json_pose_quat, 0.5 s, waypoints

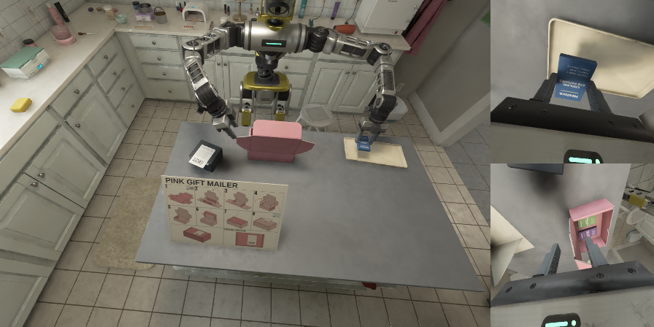R 569 -157 1092, -10 41 -91, -99 3 13, 48. L 454 481 944, 21 -2 -98, 13 99 1, 56. Base. Camera 1146 -100 1715, -56 -1 -83, -5 100 3
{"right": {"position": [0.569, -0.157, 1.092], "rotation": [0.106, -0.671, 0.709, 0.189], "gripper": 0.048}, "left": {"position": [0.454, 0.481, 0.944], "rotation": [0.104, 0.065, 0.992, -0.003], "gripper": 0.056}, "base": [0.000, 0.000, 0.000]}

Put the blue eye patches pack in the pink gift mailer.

{"left": {"position": [0.466, 0.296, 0.977], "rotation": [0.104, 0.033, 0.994, -0.003], "gripper": 0.050}}
